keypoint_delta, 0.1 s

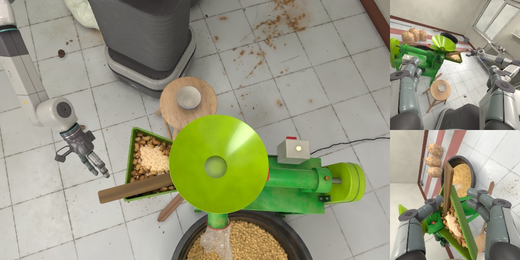R -265 961 150, 43 66 -62, -62 71 33, 45, tips 0 -32 145, 12 30 146, -12 31 147. L 241 581 837, -31 30 -90, -91 -38 18, 126, tips 0 75 145, 12 -74 147, -12 -74 147. Camera 1817, 4 96 29, 100 -4 0

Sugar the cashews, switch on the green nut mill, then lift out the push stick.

R499507498490498489483502494t500500500i500501500m500500500 L500500500
